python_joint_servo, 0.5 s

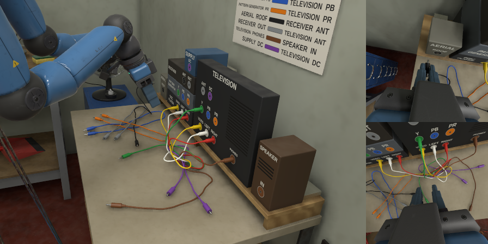R joints -42 13 98 -17 -92 40, 488 71 979, 42 0 -91, -1 -100 0, 27. L joints 35 19 72 22 -62 -41, 593 481 900, 58 0 -82, -1 -100 0, 12. Torso joints 785. Base. Camera 235 -730 1308, 36 83 -43, 92 -38 5
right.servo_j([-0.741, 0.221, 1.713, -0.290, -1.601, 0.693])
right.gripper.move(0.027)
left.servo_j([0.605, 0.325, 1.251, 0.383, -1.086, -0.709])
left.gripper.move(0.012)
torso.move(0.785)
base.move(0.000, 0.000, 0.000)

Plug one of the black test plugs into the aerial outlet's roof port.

left.servo_j([0.546, 0.325, 1.184, 0.380, -0.986, -0.674])
left.gripper.move(0.000)
